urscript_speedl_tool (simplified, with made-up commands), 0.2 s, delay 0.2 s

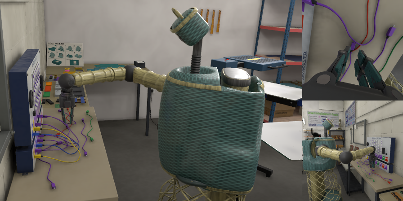R -443 640 1608, -1 100 6, 95 0 31, 24. Base. Camera 694, 2 30 95, 100 -5 0

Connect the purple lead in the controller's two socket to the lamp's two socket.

speedl(in_tool([-0.002, 0.000, 0.005, -0.01, -0.01, 0.02]), a=5)
rq_move(201)
set_base([0.000, 0.000, 0.00])
